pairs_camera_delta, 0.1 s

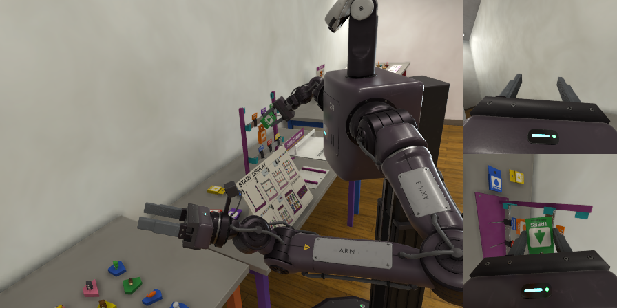R 187 -170 1522, -69 48 54, -64 -75 -15, 52. L -160 118 589, -96 -22 -17, -14 -15 98, 74. Base. Camera 800, -11 -91 -39

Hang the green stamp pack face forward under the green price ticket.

R: position x=+22 y=-4 z=+18 rotation rx=+7.1 ry=-3.8 rz=-4.6 grip=-1 | L: position x=+0 y=+0 z=+0 | base forward=+0 left=+0 turn_left=+0.0
